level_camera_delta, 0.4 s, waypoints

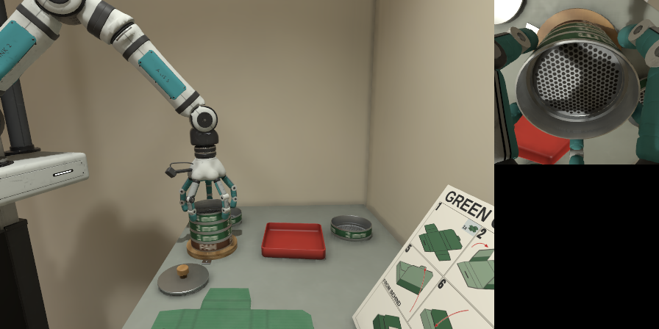R -121 298 799, 0 100 0, 50 0 87, 124, tips 0 -68 147, 68 -22 147, 42 58 147, -42 58 147, -68 -22 147. Base. Camera 1240, -1 21 98, 100 4 0

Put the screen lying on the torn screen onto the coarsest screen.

R501501501500500499478t500504500i484505500m490487500r510487500l516505500
